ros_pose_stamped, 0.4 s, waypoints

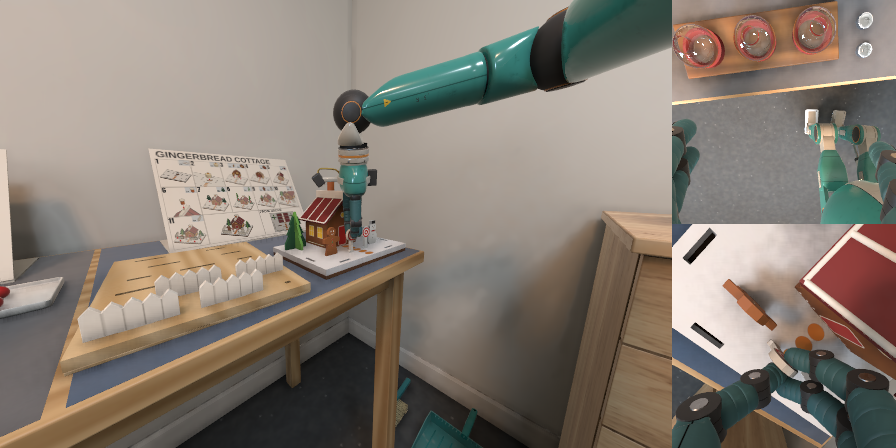R 547 -359 69, 18 -17 -97, 82 -52 24, 0, tips 0 -6 144, 12 8 147, -12 1 144. L 355 323 296, 0 0 -100, 0 -100 0, 126, tips 0 75 145, 12 -74 147, -12 -74 147. Base. Head -34 10. Camera 168 -52 171, 81 -55 -18, -56 -83 0
right_pose: {position: {x: 0.5472, y: -0.3589, z: 0.0692}, orientation: {x: 0.872, y: 0.474, z: 0.039, w: 0.117}}
right_gripper: {position: 0.0000}
right_thumb: {thumb_x: 0.0000, thumb_y: -0.0065, thumb_z: 0.1441}
right_index: {index_x: 0.0115, index_y: 0.0084, index_z: 0.1465}
right_middle: {middle_x: -0.0115, middle_y: 0.0007, middle_z: 0.1439}
left_pose: {position: {x: 0.3548, y: 0.3231, z: 0.2963}, orientation: {x: 1.000, y: 0.000, z: 0.000, w: 0.000}}
left_gripper: {position: 0.1261}
left_thumb: {thumb_x: 0.0000, thumb_y: 0.0751, thumb_z: 0.1454}
left_index: {index_x: 0.0115, index_y: -0.0741, index_z: 0.1465}
left_middle: {middle_x: -0.0115, middle_y: -0.0741, middle_z: 0.1465}
base: {forward: 0.0000, left: 0.0000, turn_left: 0.000}
head: {pan: -0.598, tilt: 0.177}

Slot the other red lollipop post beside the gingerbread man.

right_pose: {position: {x: 0.5469, y: -0.3589, z: 0.0667}, orientation: {x: 0.872, y: 0.475, z: 0.038, w: 0.116}}
right_gripper: {position: 0.0103}
right_thumb: {thumb_x: 0.0000, thumb_y: -0.0155, thumb_z: 0.1451}
right_index: {index_x: 0.0115, index_y: 0.0173, index_z: 0.1466}
right_middle: {middle_x: -0.0115, middle_y: 0.0130, middle_z: 0.1455}
left_pose: {position: {x: 0.3551, y: 0.3230, z: 0.2963}, orientation: {x: 1.000, y: 0.000, z: 0.000, w: 0.000}}
base: {forward: 0.0002, left: 0.0000, turn_left: 0.000}
head: {pan: -0.600, tilt: 0.179}
